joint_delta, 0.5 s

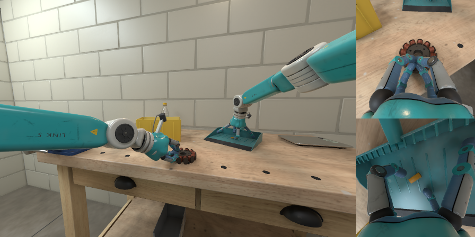R joints 79 70 -108 39 -62 52 30, 565 -683 21, 29 -22 -93, -61 71 -35, 49, tips 0 -31 112, 94 0 111, 0 31 112, -96 0 109. L joints 82 3 -83 58 -86 14 -57, 508 -248 38, 24 -86 -46, -59 -51 63, 0, tips 0 7 122, 8 0 123, 0 -7 121, -8 0 120. Torso joints 427. Camera 156 -47 202, 85 -51 -12, -52 -86 0

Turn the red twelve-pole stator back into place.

R522520492534485505519499i503500497m500500500r500500500 L522523471538464484575499t500498498i495500497m500500500r499500501
